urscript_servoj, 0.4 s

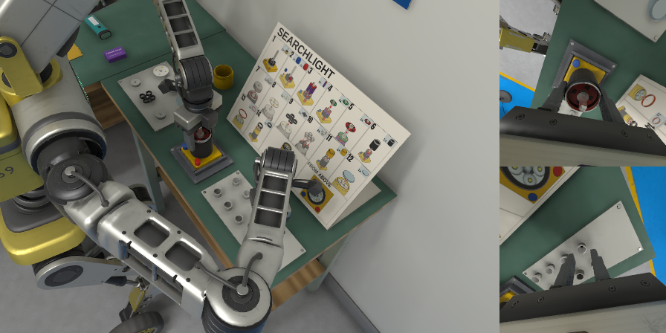R joints 94 69 -105 118 -95 79 -115, 373 -294 49, 1 0 -100, -28 -96 0, 30. L joints 104 6 -106 106 -81 72 27, 327 -44 83, 0 -1 -100, 94 35 0, 58. Torso joints 358. Base. Camera 89 -610 860, 32 46 -83, 87 -49 6
servoj([1.6339, 1.2128, -1.8381, 2.0648, -1.6534, 1.3726, -2.0027]) # right
rq_move(186) # right
servoj([1.8069, 0.1027, -1.8541, 1.8565, -1.4112, 1.2543, 0.4788]) # left
rq_move(120) # left
set_torso([0.358])
set_base([0.000, 0.000, 0.0000])

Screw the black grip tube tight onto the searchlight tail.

servoj([1.6337, 1.2119, -1.8383, 2.0646, -1.6534, 1.3727, -2.0022]) # right
servoj([1.7574, 0.1175, -1.8093, 1.8591, -1.4505, 1.3103, -0.4140]) # left
rq_move(130) # left
set_base([0.000, 0.000, -0.0002])
